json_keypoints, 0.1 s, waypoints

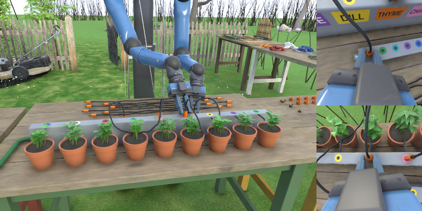R 703 72 125, 66 11 -74, 16 -99 -1, 24. L 586 161 63, 63 -23 -74, -35 -94 0, 24. Base. Camera 1506 -200 518, -90 18 -40, 18 98 2
{"right": {"points": [624.1, 58.5, 214.6, 699.5, 94.0, 125.4, 706.6, 50.2, 125.0]}, "left": {"points": [510.5, 188.6, 152.6, 577.8, 140.0, 63.1, 593.5, 181.6, 63.4]}, "base": [0.0, 0.0, 0.000]}

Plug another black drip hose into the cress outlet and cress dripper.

{"right": {"points": [603.0, 52.4, 244.9, 678.0, 87.8, 155.4, 685.1, 44.0, 155.0]}, "left": {"points": [491.2, 191.2, 163.2, 558.3, 143.6, 73.1, 573.7, 185.3, 73.4]}, "base": [0.0, 0.1, 0.001]}
